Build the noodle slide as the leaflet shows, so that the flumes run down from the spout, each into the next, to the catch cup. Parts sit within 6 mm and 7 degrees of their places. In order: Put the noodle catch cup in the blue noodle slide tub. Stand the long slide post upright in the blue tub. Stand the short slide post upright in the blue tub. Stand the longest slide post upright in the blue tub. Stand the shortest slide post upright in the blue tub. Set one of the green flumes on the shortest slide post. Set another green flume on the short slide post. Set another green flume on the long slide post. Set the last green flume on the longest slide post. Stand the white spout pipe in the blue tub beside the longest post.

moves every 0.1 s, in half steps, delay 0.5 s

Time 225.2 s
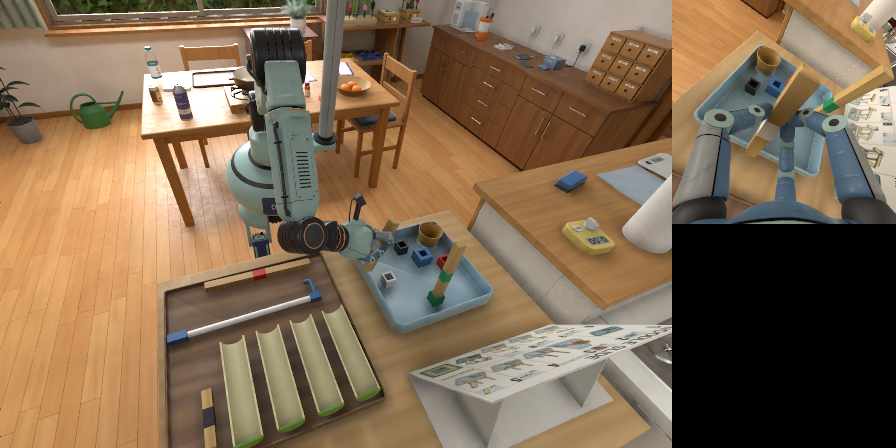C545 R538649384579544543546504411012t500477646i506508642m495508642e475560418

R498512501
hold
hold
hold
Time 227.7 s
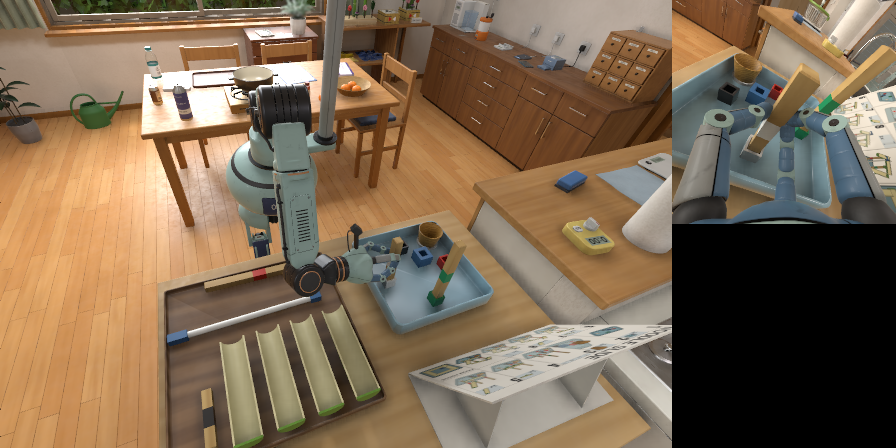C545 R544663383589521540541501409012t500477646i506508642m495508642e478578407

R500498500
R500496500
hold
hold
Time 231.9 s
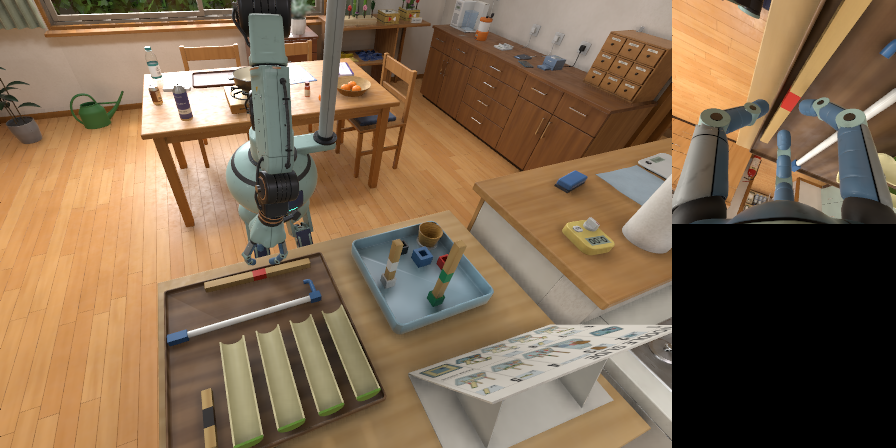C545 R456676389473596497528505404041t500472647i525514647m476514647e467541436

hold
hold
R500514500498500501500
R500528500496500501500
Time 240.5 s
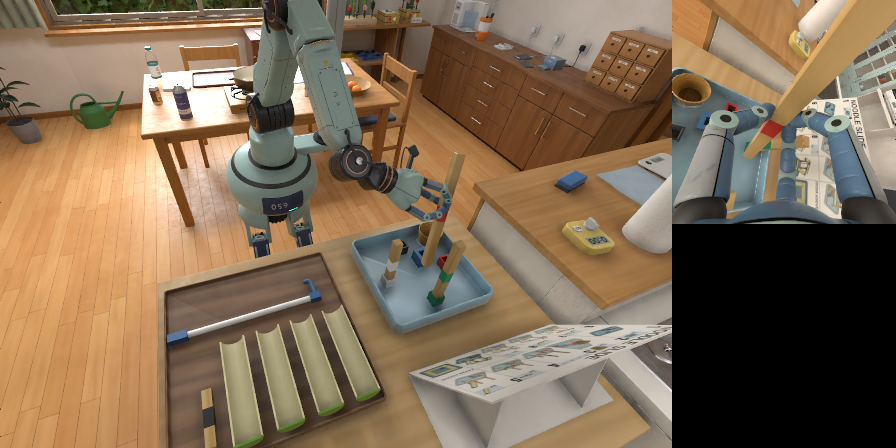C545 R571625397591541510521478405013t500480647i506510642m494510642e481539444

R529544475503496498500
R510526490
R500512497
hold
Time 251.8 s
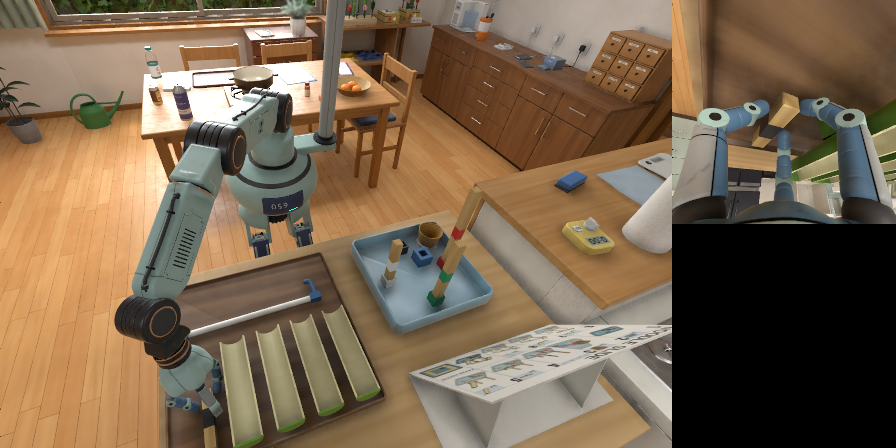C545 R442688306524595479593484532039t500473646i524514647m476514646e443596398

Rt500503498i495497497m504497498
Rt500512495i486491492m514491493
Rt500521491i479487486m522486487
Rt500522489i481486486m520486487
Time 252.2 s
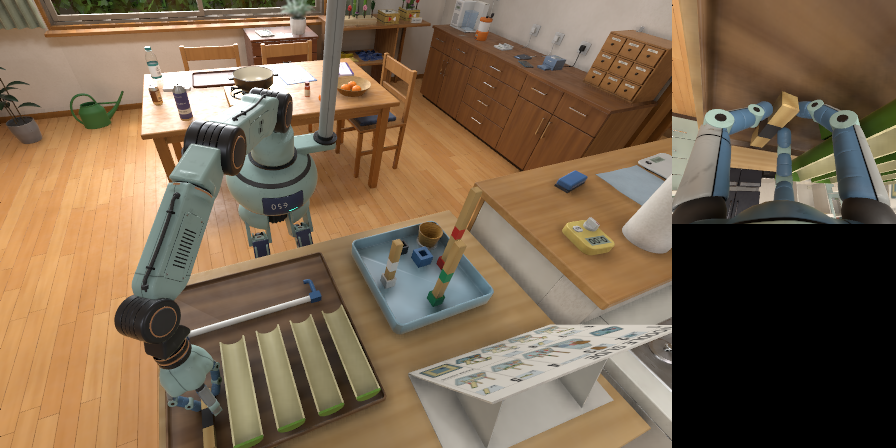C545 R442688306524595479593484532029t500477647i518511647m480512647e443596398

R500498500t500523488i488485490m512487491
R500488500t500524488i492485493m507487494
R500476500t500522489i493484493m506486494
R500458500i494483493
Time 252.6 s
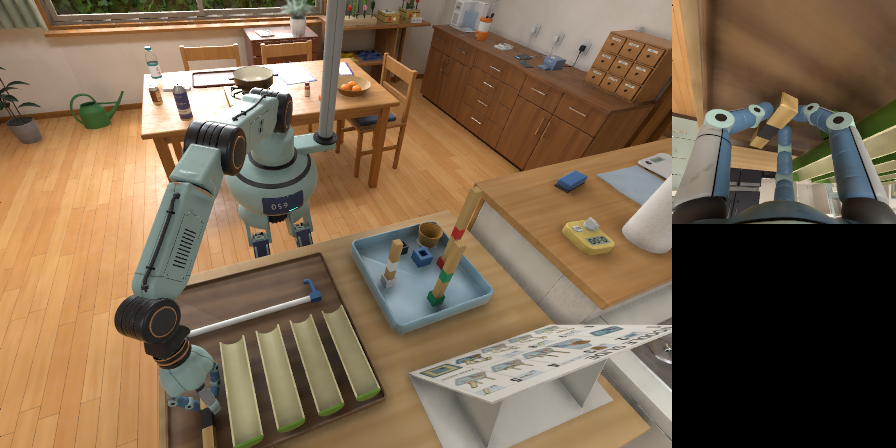C545 R442688306524595479593484532016t500478646i508509643m490509643e443596398

R500448500
R500462500i495482492m506485493
hold
Rt500523488i496482493m504485494
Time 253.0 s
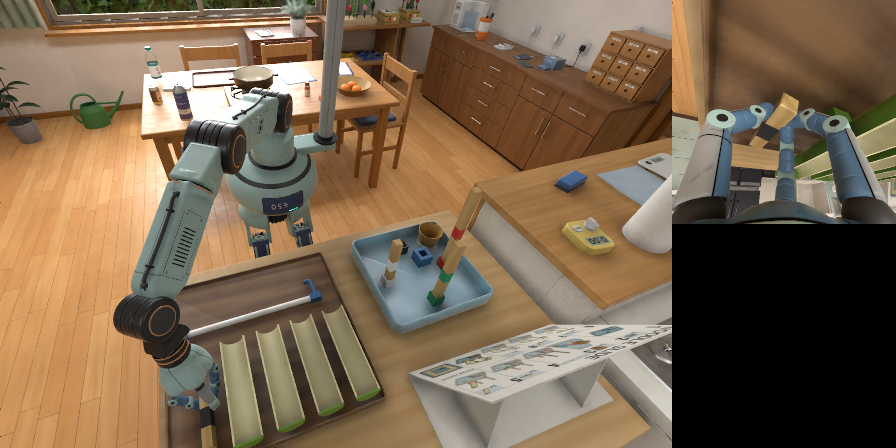C545 R442685306524595479593484532013t500479646i505509642m493509642e443594399

Ri497482493
R500498500
R503486498498504497500t500524487i498481493m503485494
R509470496498506494500i499481494m502485495
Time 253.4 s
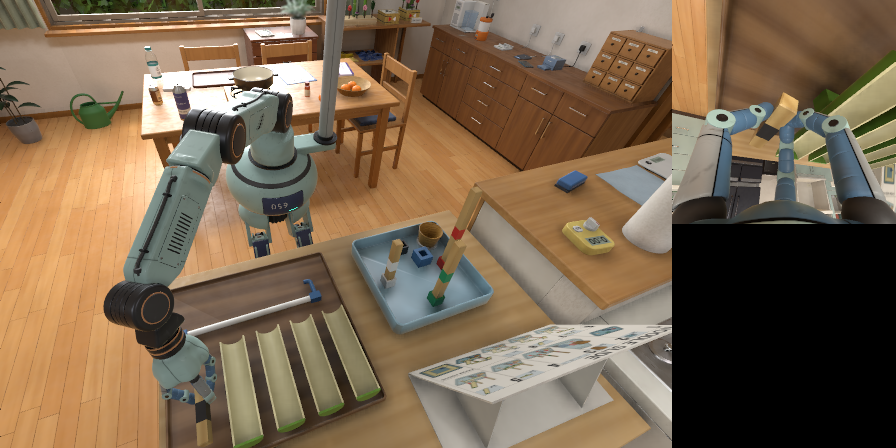C545 R442678306524595479593484532013t500478646i505508642m493508642e443590400

R520450497499510488500
R531434501501516484500i500481494m501484495
R543426517504520479500
R554426532509520476500m500484495
R561432544513520475500
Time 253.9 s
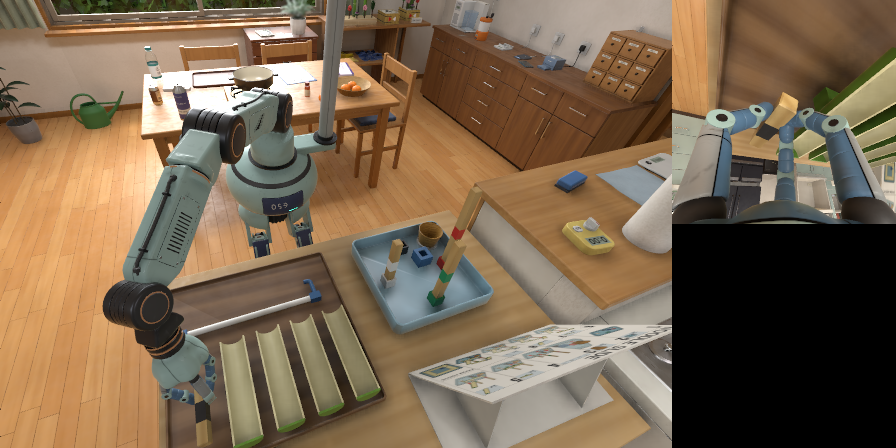C545 R442676306525594478594482530013t500478646i506508642m493508642e443588401

R564442554518520474500
R566452560519518473500
R568458566521518474500
R566464570522516476500t500526486i500482495m499484496
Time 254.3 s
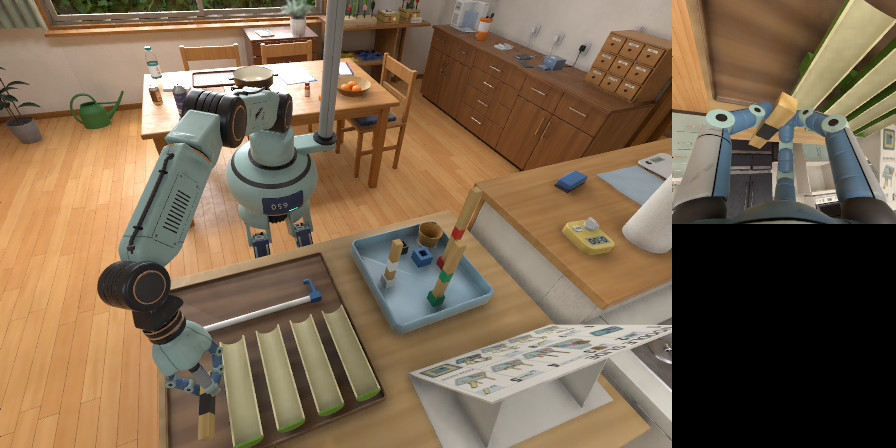C545 R450661308534591476594470518013t500477646i506507642m493507642e445576405

R566468573525514476500
R567474575526514478500
R568476576526514478500
R568478576527514479500
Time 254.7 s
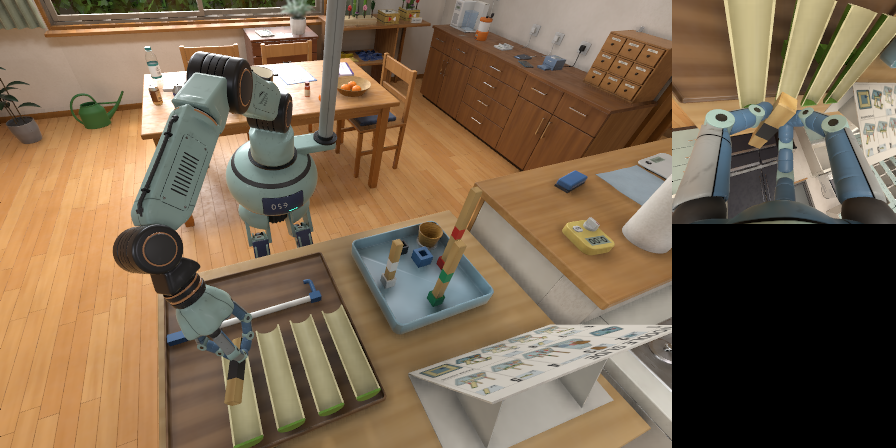C545 R465649320548585480587451500013t500477646i506507642m492507642e449562413

R565480576527512479500
R565484579528510481500
R566486580528510481500
R566486580529510483500
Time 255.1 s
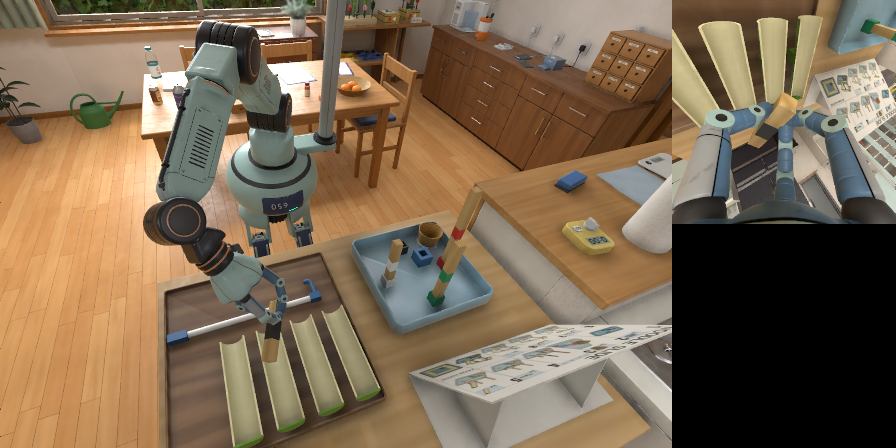C545 R481642336560579488576438480013t500477646i506507643m492507643e453552421

R565488581529508483500
R563492580531508484500
R562494581532508486500
R563498583532506486500
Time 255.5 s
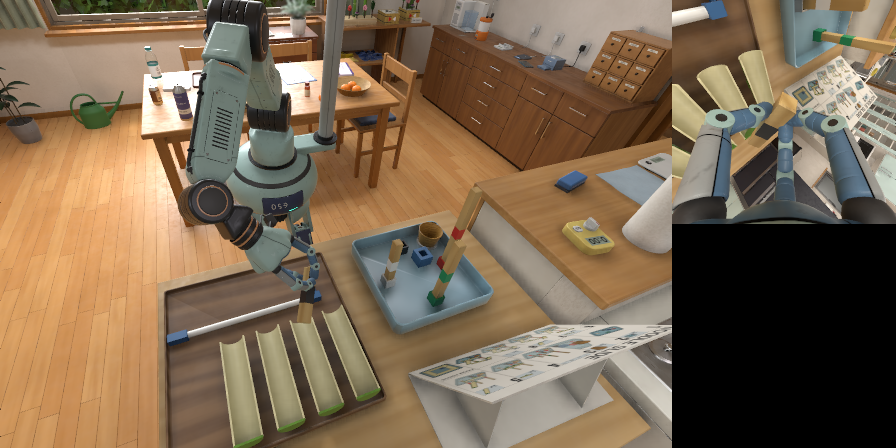C545 R496638353571571496564434460013t500477646i506507643m492507643e458545429

R563500585533504487500
R562502584534504489500
R560504582534504489500
R560508582536502490500
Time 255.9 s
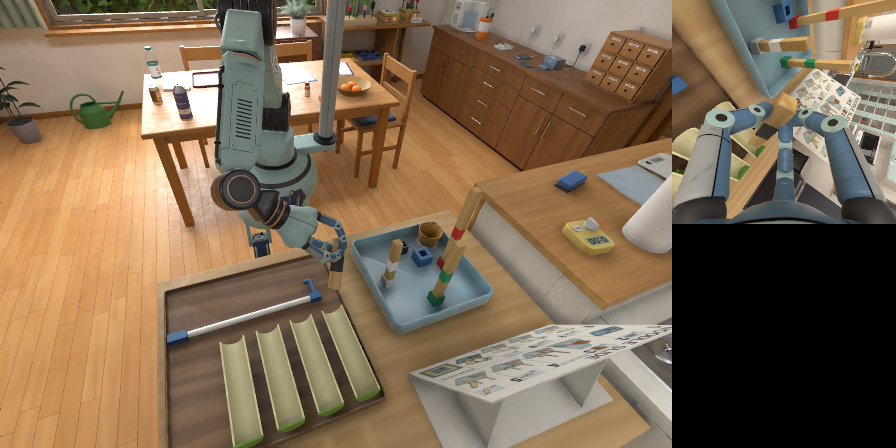C545 R510636371579561505552438441013t500477646i506507643m492507643e461541435

R559512581535502493500
R557518578536500495500
R557524575536500495500
R557532568536500498500
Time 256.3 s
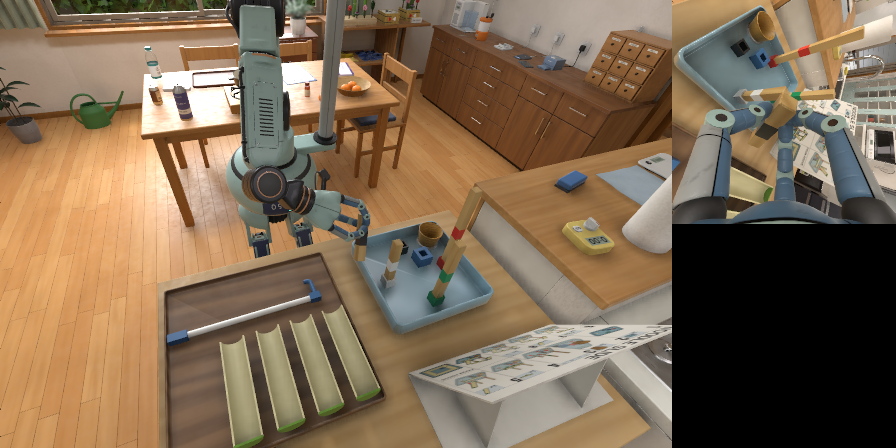C545 R523635387584552514544448427013t500477646i506507643m492507643e465539438

R558540559537498499500
R562554541536498500500
R561566517528500501500
R550568487518500501500
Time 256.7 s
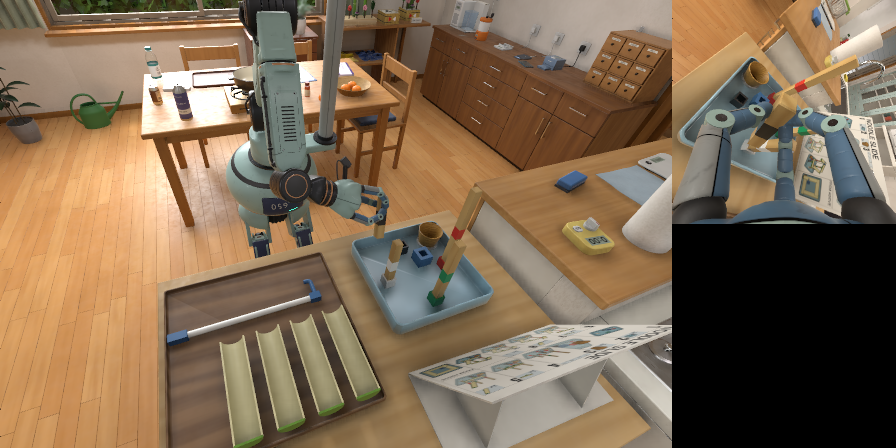C545 R536638406587542525540467415013t500477646i506507643m492507643e470540438

R536560468507502500500
R518542474
R504524489
R499510498
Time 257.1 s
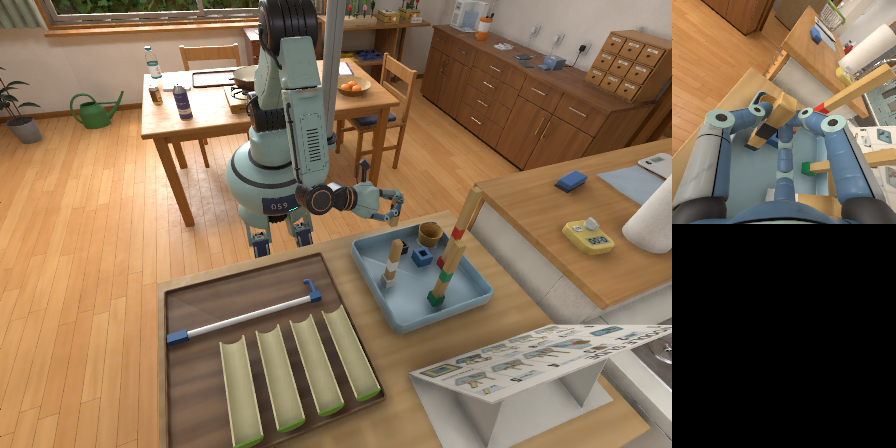C545 R550646418588532536540491409013t500477646i506507643m492507643e480548431

hold
R500502500
hold
R500500500
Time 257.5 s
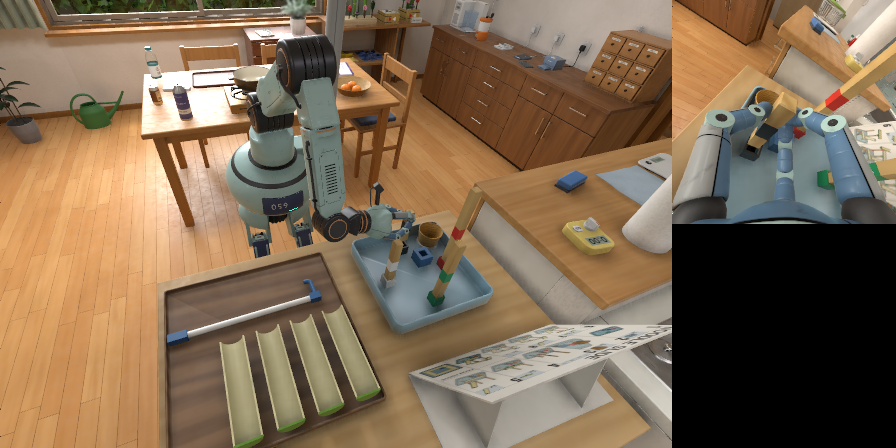C545 R558659414588529538540499408013t500477646i506507643m492507643e488561421

hold
hold
R499504498
R500510497500502500500
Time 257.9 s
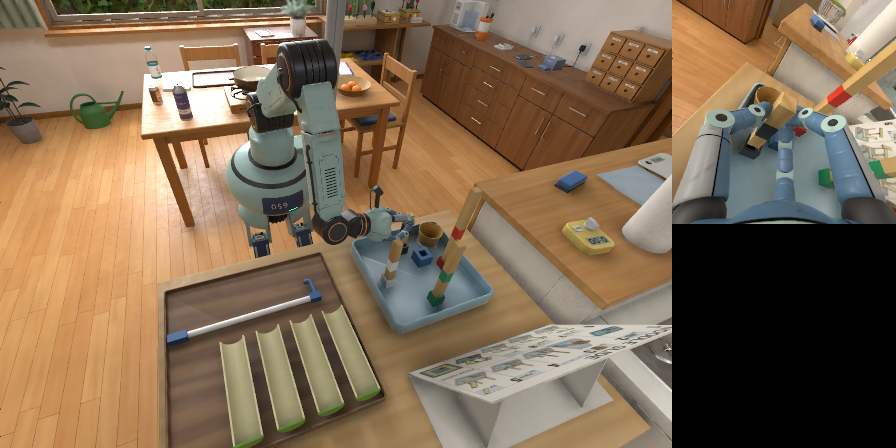C545 R558661414588529538540499408013t500477646i506507643m492507643e488562421

R500512497500502497500
R502510499
R500510500
R500512500
R500512500
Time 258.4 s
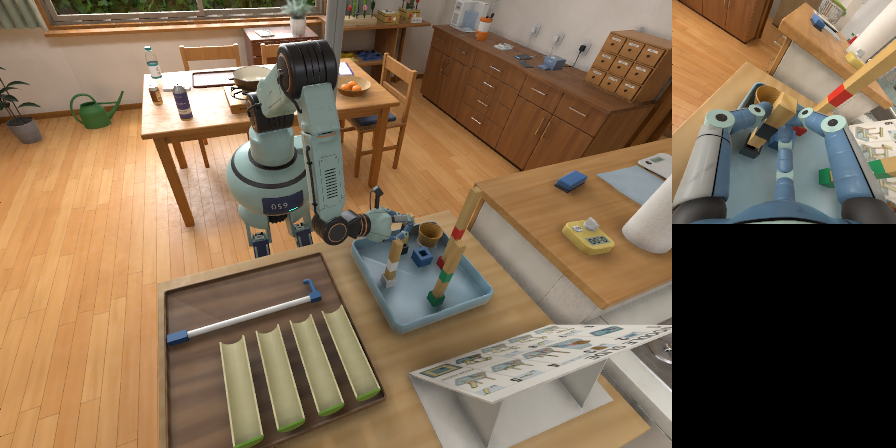C545 R558661414588529537539499408013t500477646i506507643m492507643e488563420

R500510500
R500510500
R500512500
R500512500
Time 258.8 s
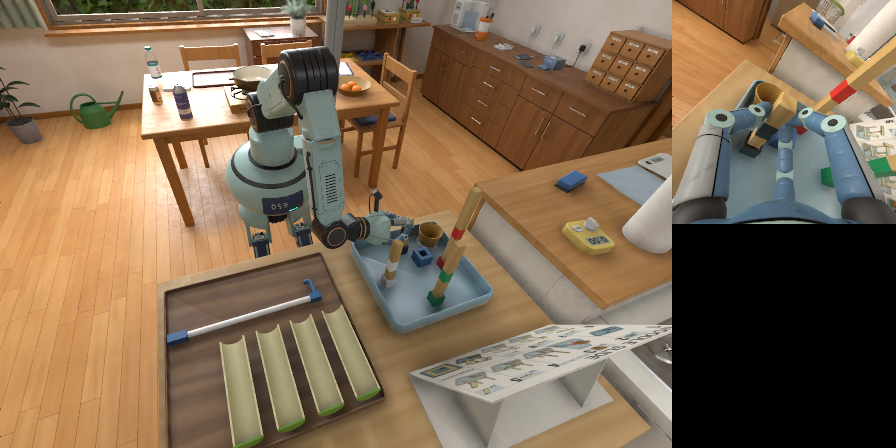C545 R558664414589528537539498408013t500477646i506507643m492507643e489565418

R500512500
R500510500
R500510500
R500512500
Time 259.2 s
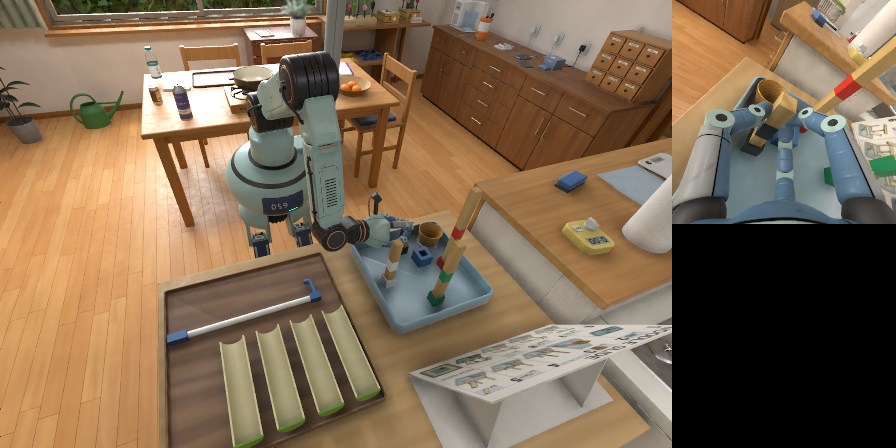C545 R558666414589528537539498408013t500477646i506507643m492507643e489567418

R500512500
R500512500
R500510500
R500508500
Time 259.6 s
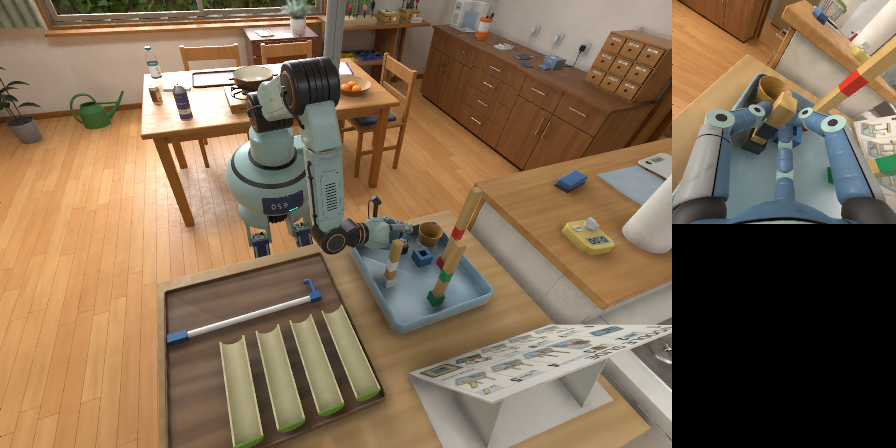C545 R558669414589528537539498408013t500477646i506507643m492507643e490569416

hold
R500500500
hold
hold
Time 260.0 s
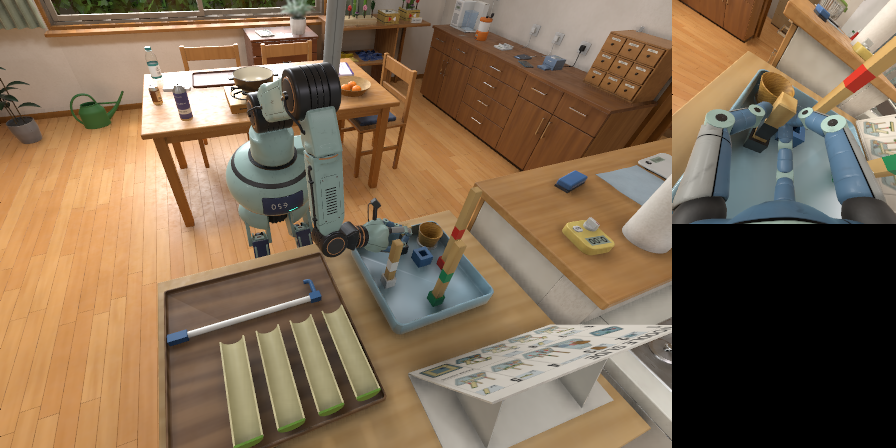C545 R558671414589528537539498408013t500477646i506507643m492507643e491571415

hold
hold
hold
Rt500522489i499487496m501489496
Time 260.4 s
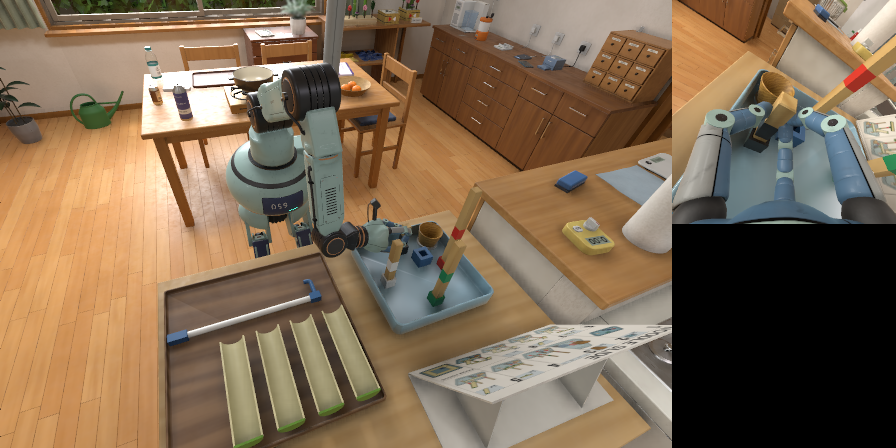C545 R558671414589528537539499408013t500477646i506507643m492507643e491571415

Rt500509497i499496499m500496499
Rt500499500i501500500m499500500
Rt500497500i503501500m497501500
Rt500495499i505502500m495502500
Rt500494499i515506502m487505502
Rt500494500i515506503m487505503
Rt500500501i512504503m490504503
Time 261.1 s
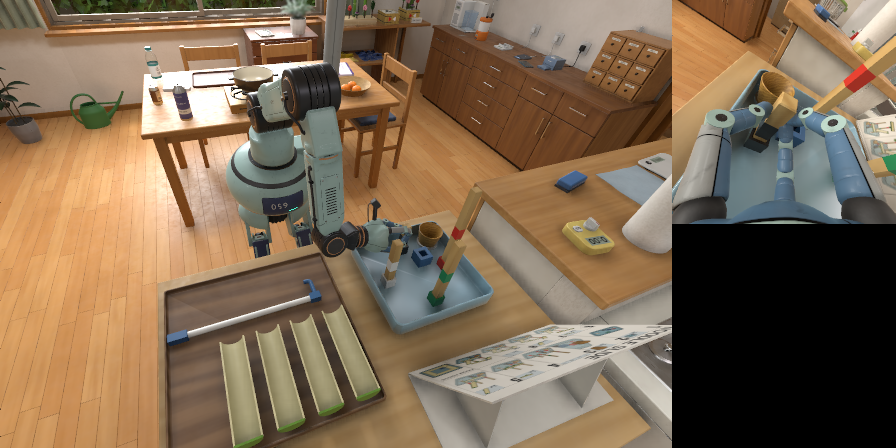C545 R558671414589528537539498408014t500476647i506508643m492508643e491571415

hold
R489496496t500503500i503500501
R476492491t500505500i497497501m503498501
R459486486494498499500t500506500
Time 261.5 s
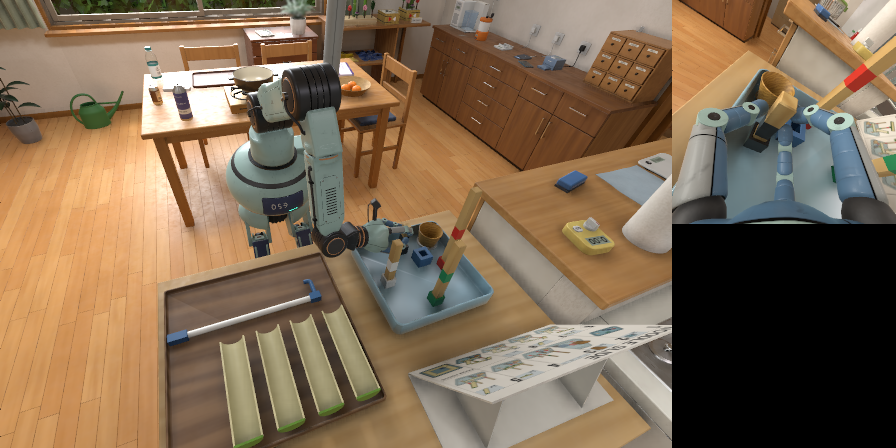C545 R558671414589528537539498408034t500469646i518513645m482512644e491571415

R444480480487494500500
R434476473473488501500t500503499i496498498m504497498
R429476466460482500500t500502500i499499500m501499500
R425480454453480501500t500501500
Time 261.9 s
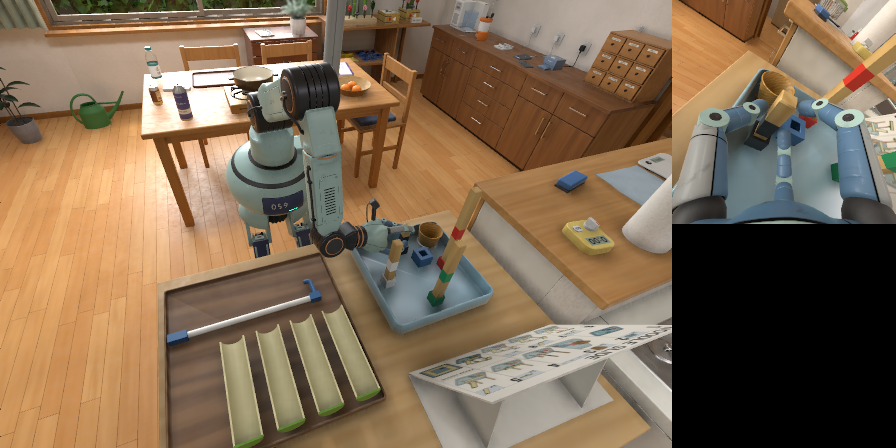C545 R556671413589528537539498408039t500471647i523514646m477514646e490571415

R421484442451480502500
R421488432452482504500
R417492425451482505500
R415496419450480508500
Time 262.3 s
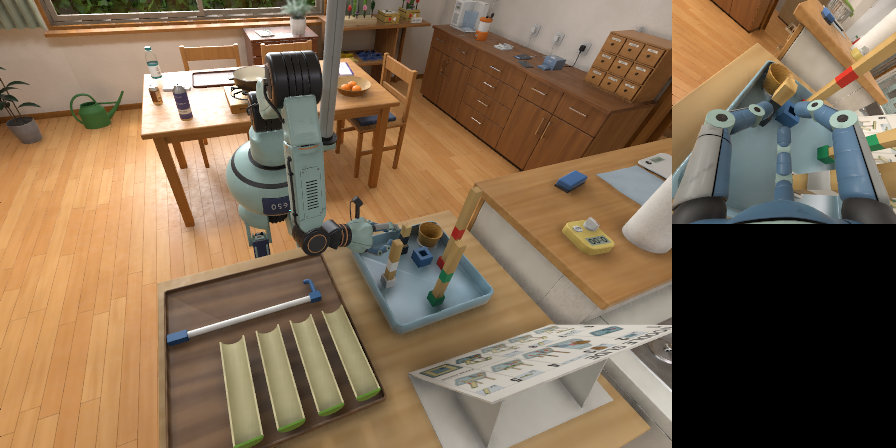C545 R541666407586535538546481413028t500478646i519511646m482511646e479563416

R413496413452482509500
R413498413453482511500
R414500410456482511500
R415500409460482513500
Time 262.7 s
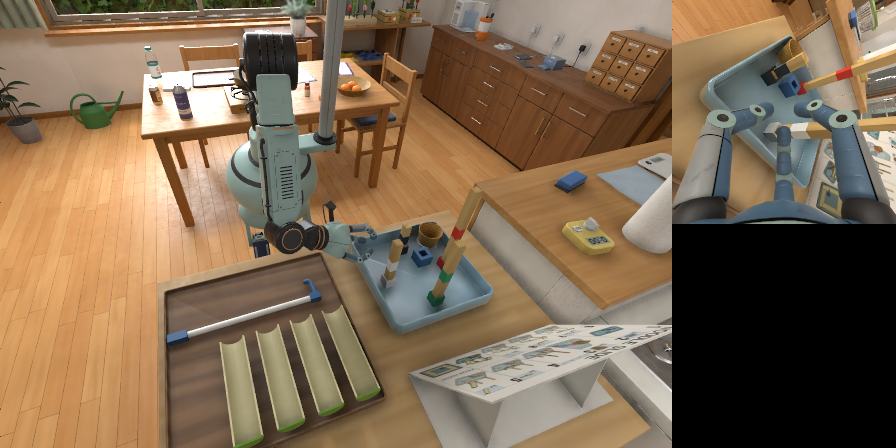C545 R523663393579551533558453433028t500478647i519511647m481511647e469558418

R414502410461482515500
R415502409462484516500
R416500410463484518500
R418500409463484518500
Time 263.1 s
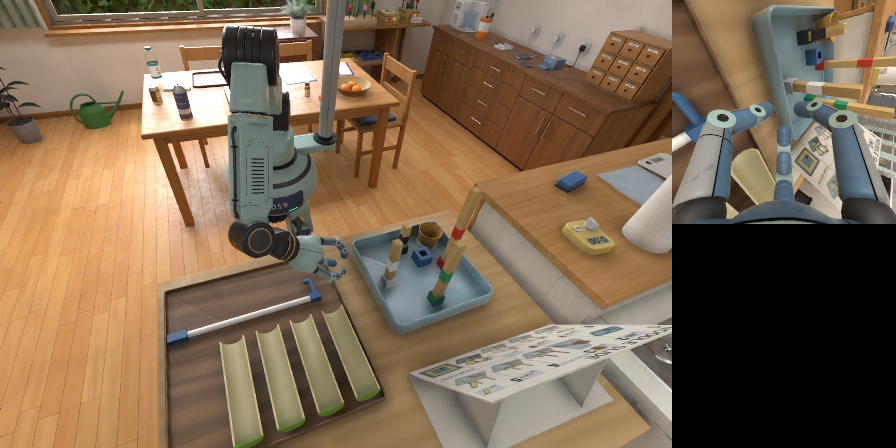C545 R503663374571567523570439462028t500478647i519511647m481511647e461557417

R417500408465484520500
R417502408467482520500
R418502406467482520500
R420504405467484520500
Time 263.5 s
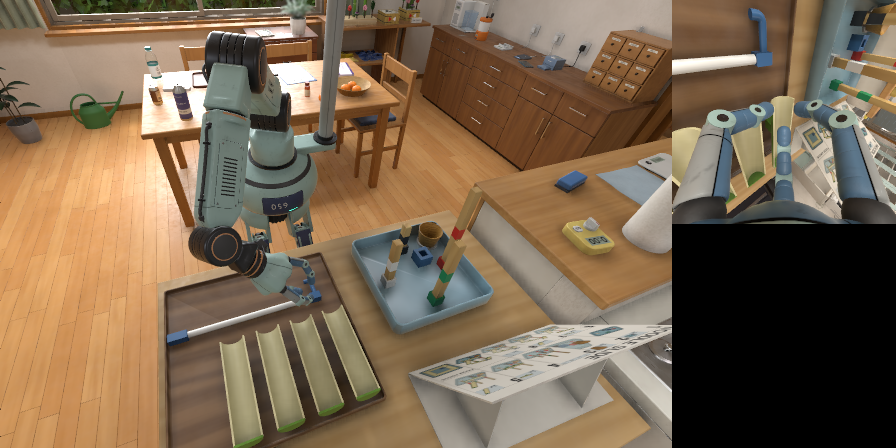C545 R484663354560579511580441489028t500478647i519511647m481511647e454560415

R424504407469486521500
R433510415473486521500
R447518427478488517500
R471520452486492511500
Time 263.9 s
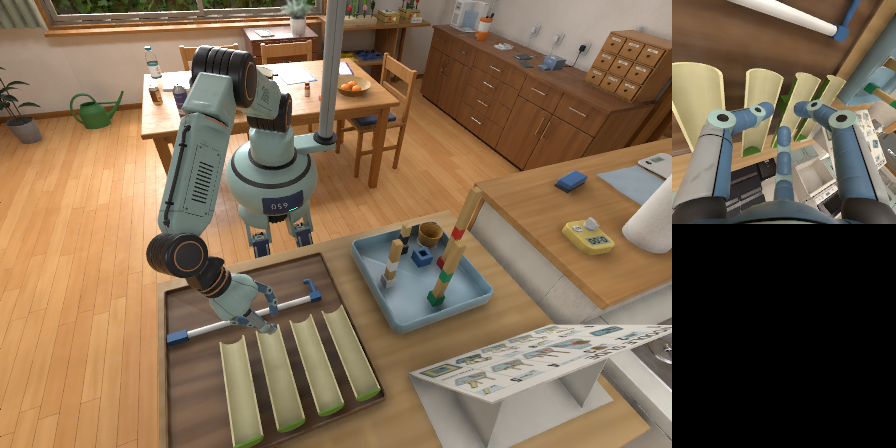C545 R464663333547588498588454514028t500478647i519511647m481511647e449567410

R493518478494496505500
R505512494
hold
hold
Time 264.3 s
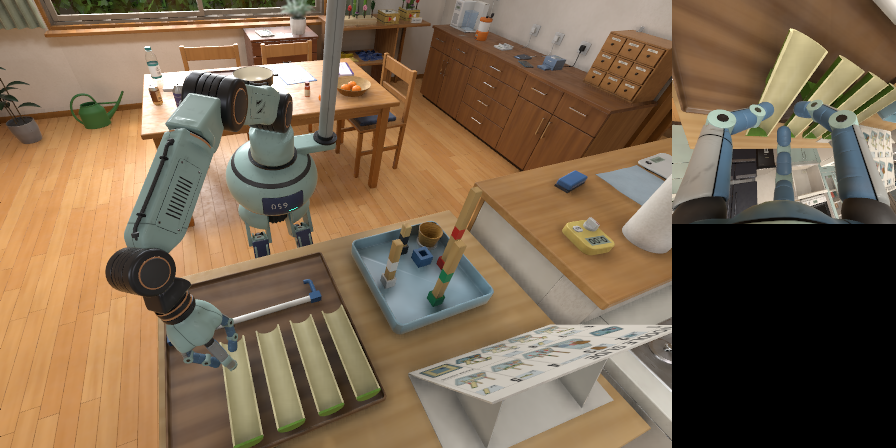C545 R449665315534593485591471531028t500478647i519511647m481511647e444577405

R500502500
hold
hold
R510520497
